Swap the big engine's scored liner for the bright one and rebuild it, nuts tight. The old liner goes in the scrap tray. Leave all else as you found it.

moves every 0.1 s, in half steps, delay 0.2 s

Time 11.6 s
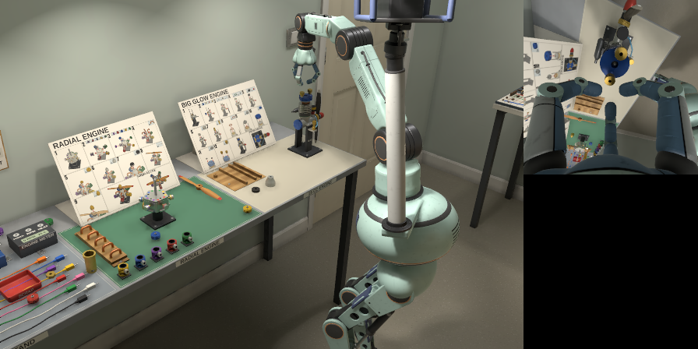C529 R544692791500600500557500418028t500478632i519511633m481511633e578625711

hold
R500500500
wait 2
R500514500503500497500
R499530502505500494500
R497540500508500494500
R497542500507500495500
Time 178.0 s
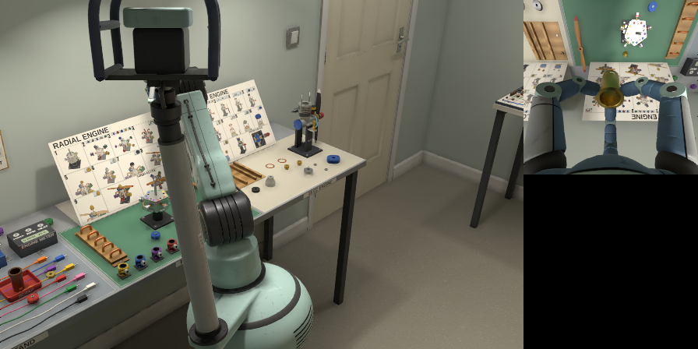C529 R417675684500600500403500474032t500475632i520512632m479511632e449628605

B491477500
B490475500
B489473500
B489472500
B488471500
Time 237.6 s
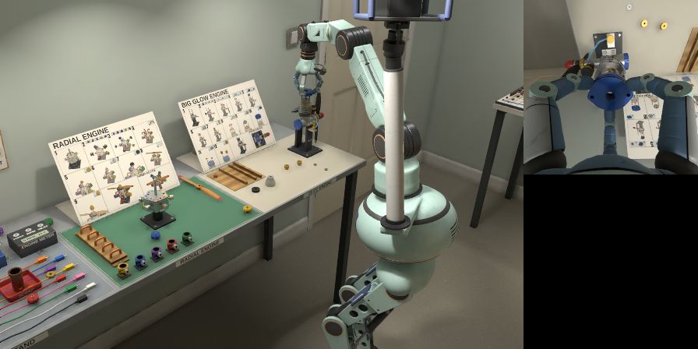C529 R548704796500600500402500482049t500465640i528515636m472514636e579627715

R500516500
R498514499
R498510499
R500506500
Rt500511496i492492497m508498498
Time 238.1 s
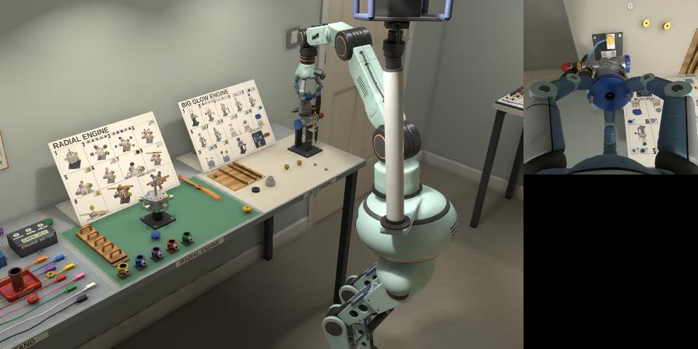C529 R548708796500600500402500482049t500465640i528515636m472514636e578627716

hold
hold
Rt500507498i496496499m504499499
Rt500499500i499500500m500499500
Rt500497503i502501503m498501503
Rt500495505i503501505m497502505
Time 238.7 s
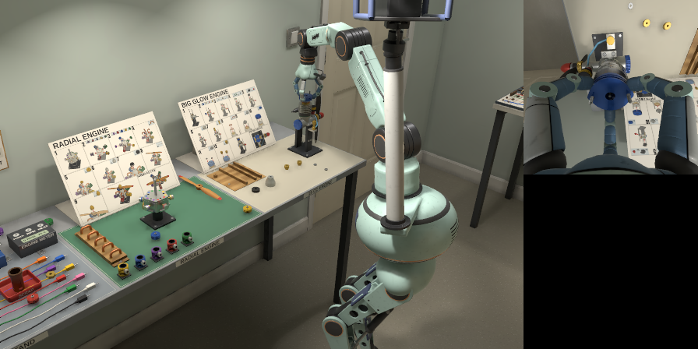C529 R548708796500600500402500482051t500464640i529516637m471514637e578627716

hold
Rt500499502i502501502
Rt500500499i502502501m498502501
Rt500501497m498502500
Rt500499498m498503500
Ri501501500m498502500
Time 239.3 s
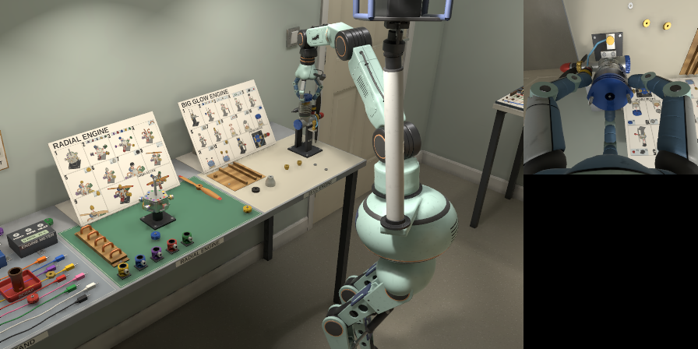C529 R548709796500600500402500481059t500461644i533518642m468517642e578627716

Ri501501500
hold
hold
R500482500t500506496i490495491m510495491
R500462497t500513491
R503442490i491495493m509495493
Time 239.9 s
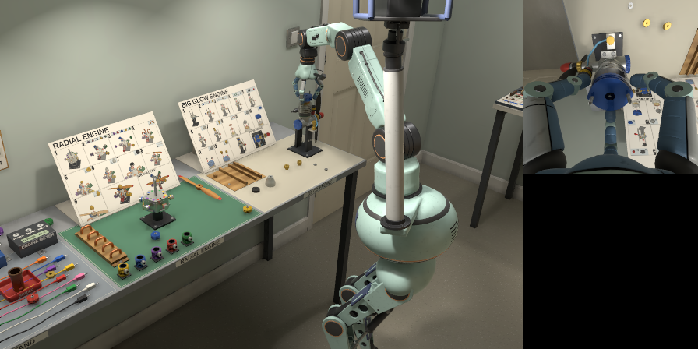C529 R548707796500600500402500481058t500462641i532518640m468518640e578627716

R511428478t500503498i493496497m507496497
R524438450t500490506
R535466425500498500500i495497499m505497499
R540492411t500498501i497498499m503498499
R543516411498498499500t500510492i493496496m507496496
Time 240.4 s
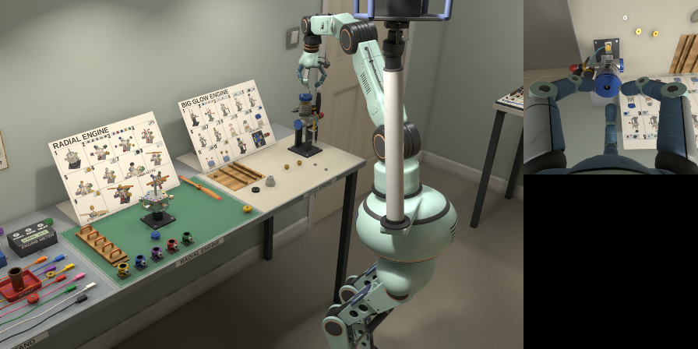C529 R552693786500600501402500481040t500463640i520512633m480512632e583616705

R538540420498496499500t500515492i499499500m501499500
R534560429t500504496
R529576438497498500500t500503497i497498499m503498499
R524584447498498499500t500504500i501501501m499501501
R522588456500496500500t500506500i501501501m499501501
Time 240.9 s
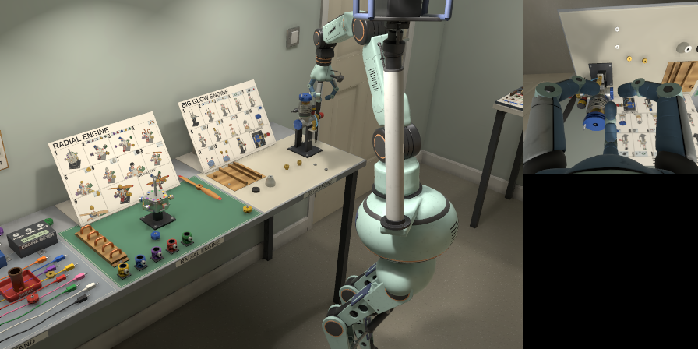C529 R562705765499600500402500478027t500473632i517509631m483510631e588606689

R518590460t500503500i499500500m501499500
R518594463500498500500t500502500i501501501m499500501
R514596468498498499500
R512596473500498500500m498501501
R511598478500498500500
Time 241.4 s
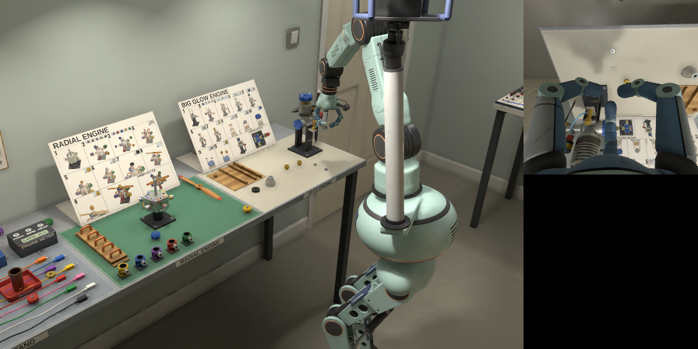C529 R567730754500600500403500476024t500479632i517510632m483509632e586608692

R509594484500498500500
R505584491
R502572494
R501558496
R500542500
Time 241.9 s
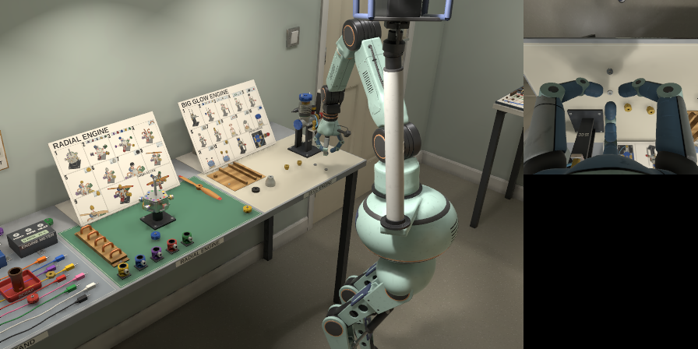C529 R569753750500600500403500475025t500479632i517511633m482510633e581617705

R500528500
R500512500
R500504500
hold
hold
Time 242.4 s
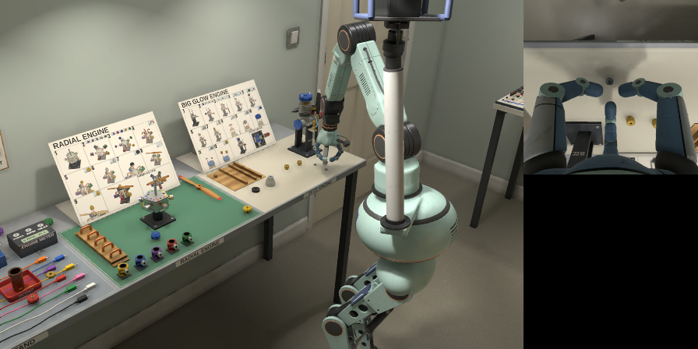C529 R569760750500600500403500475025t500479632i517511633m482510633e579621709

R500500500500498500500
hold
hold
R500512500
R502524501
R500534503
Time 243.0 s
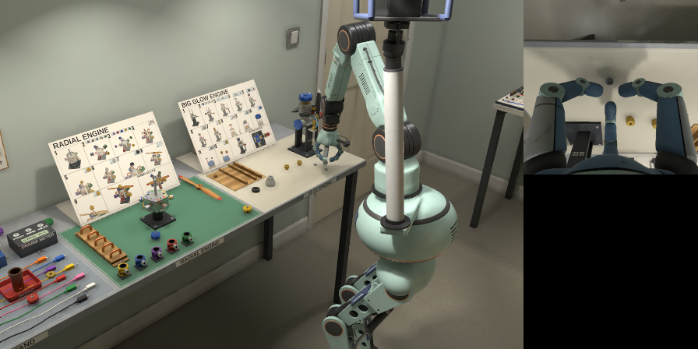C529 R569761750500600500403500474025t500479632i517511633m482510633e579621710

R500536503
R500530500
R500520500
R500512500
R500510500
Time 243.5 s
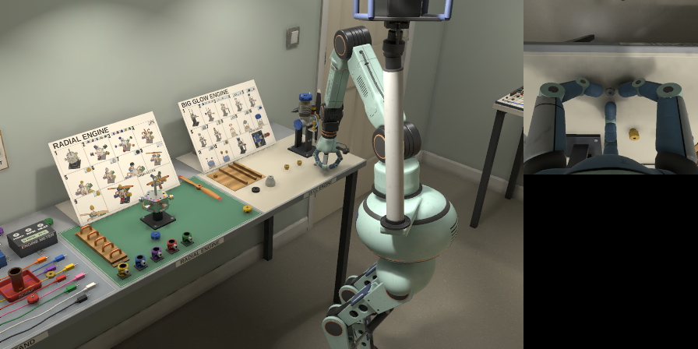C529 R569769750500600500403500474025t500479632i517511633m482510633e577626715

hold
hold
Rt500505501i497498501m504498501
hold
Ri496498500m504498500
R500506500t500504500i496497500m504498500
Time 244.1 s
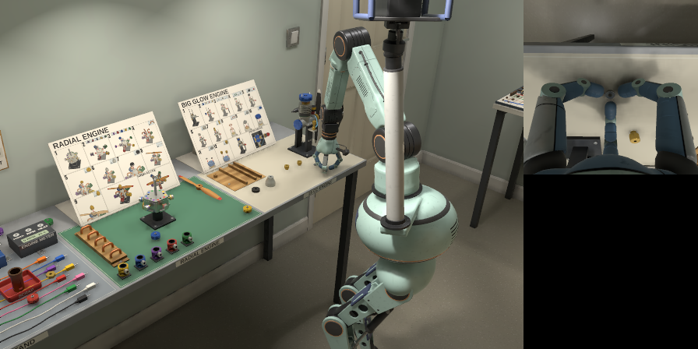C529 R569769750500600500403500474019t500483632i515509632m485509632e577627715

Rm504498500
Rt500503501i497498501m504498501
Rt500503501i497498501m504498501
Rt500499500i499500500m501500500
Rt500501498i497498497m503498497
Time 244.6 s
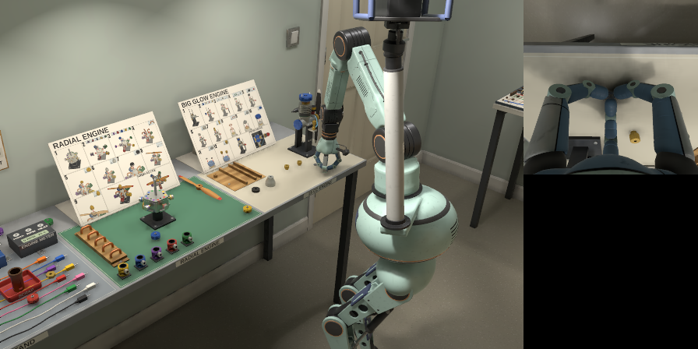C529 R569769750500600500403500474009t500488633i512507632m489506633e577627715

Ri496498497
Ri497498498
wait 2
R500498500
R500490500
R500476500
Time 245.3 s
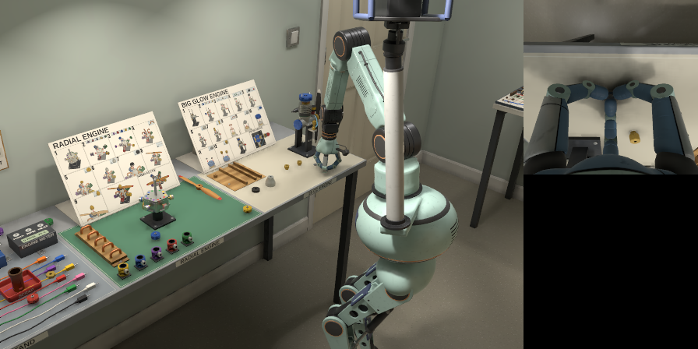C529 R569769750500600500403500474009t500487631i511506631m489506631e577627715

R500460500
R501436498
R501414498
R500402500
R497398503
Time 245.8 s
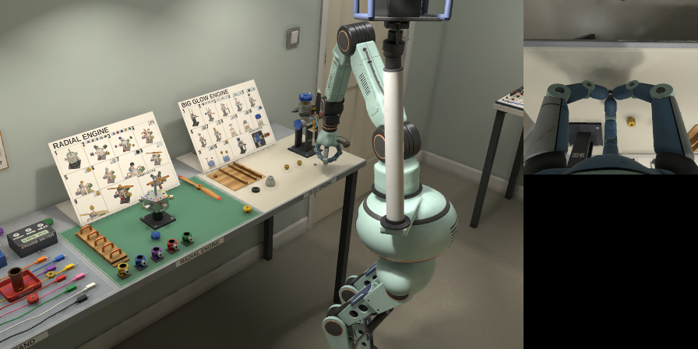C529 R569756750500600500403500474009t500487631i511506631m490506631e581618706

R495396509
R493398515
R488398521
R485402524
R480402530t500502499
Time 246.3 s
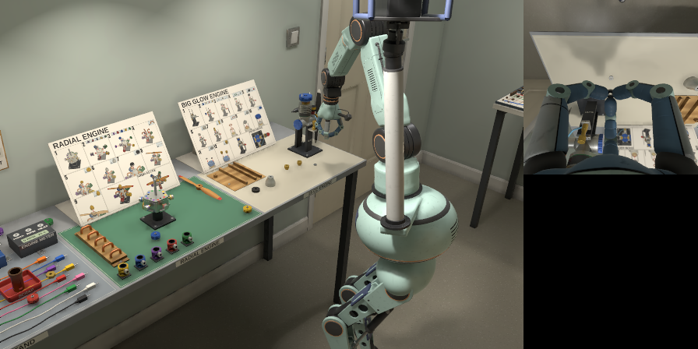C529 R568728753500600500403500474009t500487631i511506631m490506631e587607691

R478404536
R474408541
R471416547
R464424556
R458434566
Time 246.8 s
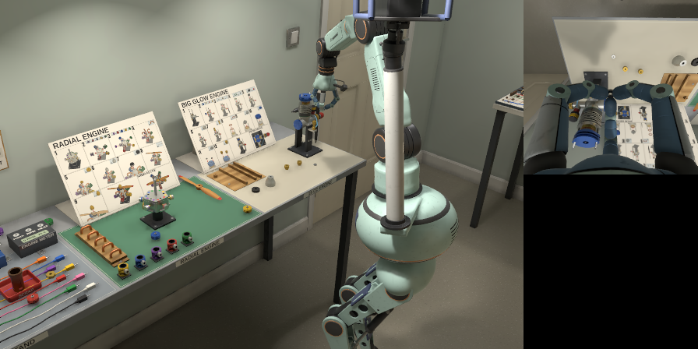C529 R561703763500600500403500474009t500487631i511506631m490506631e588605687

R451456577
R448476584m502498499
R449500583
R454520574
R466536553
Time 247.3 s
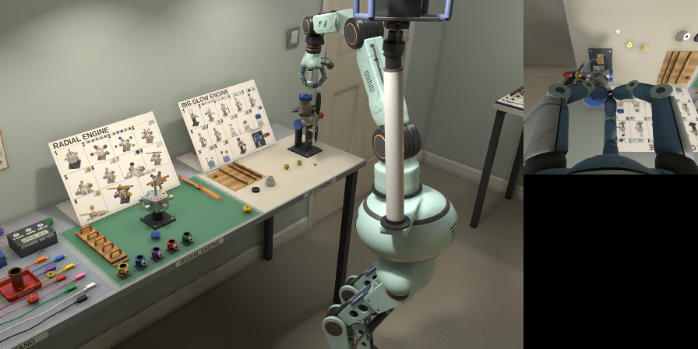C529 R549692783500600499403500474009t500487632i511506631m490506632e581616704

R480544533
R490538515
R496528505
R499518502
R500514500
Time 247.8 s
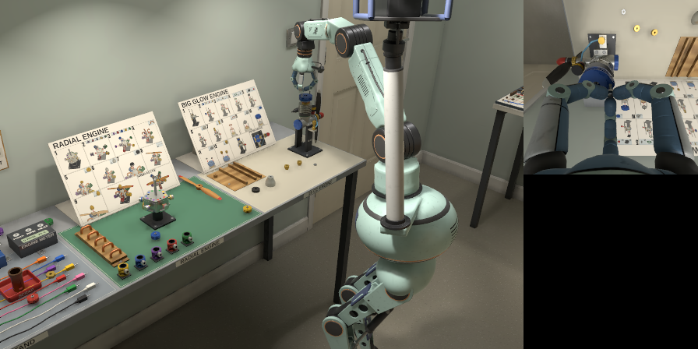C529 R544701791500600500403500474009t500487632i511506631m489505632e578624712

R499510502
R500510500
R500512500
R500512500
R500510500
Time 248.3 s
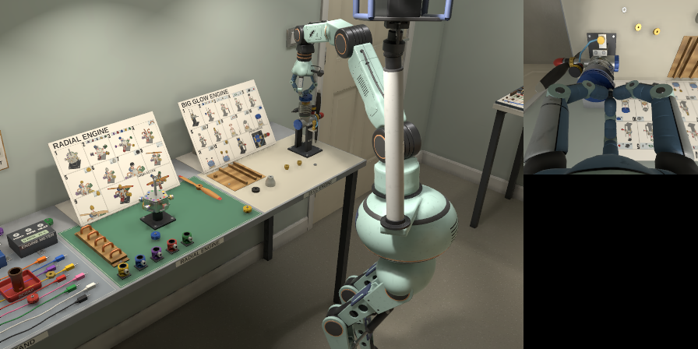C529 R544704791500600500403500474009t500487632i511506631m489505632e577624712

R500510500
hold
hold
hold
Ri499498499m502499499
